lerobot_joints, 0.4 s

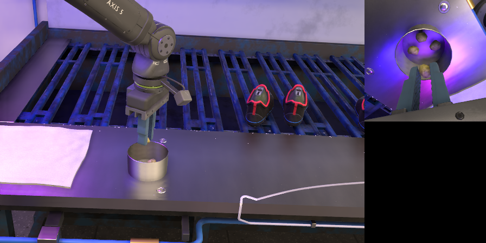R joints 44 37 90 3 54 -111, 406 -361 88, 2 4 -100, -91 42 0, 17. Camera -417 -396 567, 88 -5 -47, -2 -100 6
{"j1.pos": 44.1, "j2.pos": 37.1, "j3.pos": 89.6, "j4.pos": 3.2, "j5.pos": 54.4, "j6.pos": -111.3, "grip.pos": 15}

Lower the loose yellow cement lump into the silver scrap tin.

{"j1.pos": 43.7, "j2.pos": 39.6, "j3.pos": 90.4, "j4.pos": 6.8, "j5.pos": 52.0, "j6.pos": -111.0, "grip.pos": 0}
